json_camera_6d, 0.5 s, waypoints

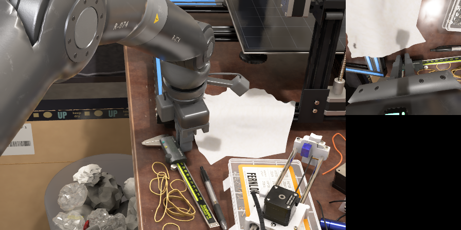R 20 46 1025, 0 69 72, 31 68 -66, 10. Camera 636, 4 -82 -57
{"arm": {"position": [0.020, 0.046, 1.025], "rotation": [0.950, -0.226, 0.216, 0.313, 0.683, -0.660], "gripper": 0.010}}

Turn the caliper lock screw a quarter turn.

{"arm": {"position": [0.020, 0.047, 1.026], "rotation": [0.950, -0.226, 0.215, 0.312, 0.685, -0.658], "gripper": 0.000}}
